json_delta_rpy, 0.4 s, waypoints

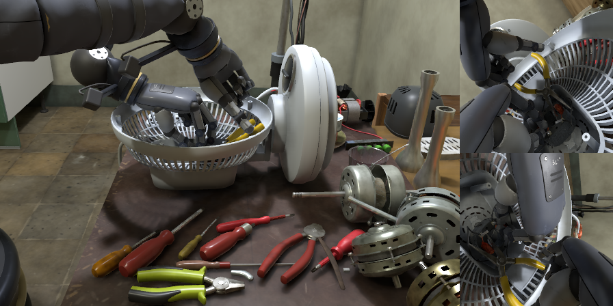R 708 28 111, 59 -21 -78, -5 95 -29, 66, tips 15 -8 124, 15 101 125, 7 43 74, -10 40 66, -21 39 60. L 632 59 49, 40 2 -92, -92 8 -39, 0, tips 14 -39 122, 23 -49 124, 6 -58 125, -10 -41 60, -22 -40 55. Camera 666 -646 396, 3 89 -45, 100 -2 2

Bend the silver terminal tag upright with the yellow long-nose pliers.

{"right": {"position": {"x": 4.4, "y": -0.3, "z": -5.7}, "rotation": {"roll": 0.5, "pitch": -0.2, "yaw": 0.2}, "thumb": {"thumb_x": 0.1, "thumb_y": 0.0, "thumb_z": 0.1}, "index": {"index_x": 0.1, "index_y": 0.1, "index_z": 0.0}, "middle": {"middle_x": 0.0, "middle_y": -0.1, "middle_z": 0.0}, "ring": {"ring_x": 0.0, "ring_y": 0.1, "ring_z": -0.3}, "little": {"little_x": 0.0, "little_y": 0.0, "little_z": -0.1}}, "left": {"position": {"x": -1.4, "y": 1.8, "z": -15.1}, "rotation": {"roll": 0.1, "pitch": 1.3, "yaw": 0.0}, "thumb": {"thumb_x": 2.0, "thumb_y": 0.7, "thumb_z": 0.9}, "index": {"index_x": -0.2, "index_y": 0.7, "index_z": -0.3}, "middle": {"middle_x": -0.2, "middle_y": 6.4, "middle_z": -1.6}, "ring": {"ring_x": -0.2, "ring_y": -0.2, "ring_z": -0.3}, "little": {"little_x": 0.4, "little_y": 0.0, "little_z": 0.1}}}
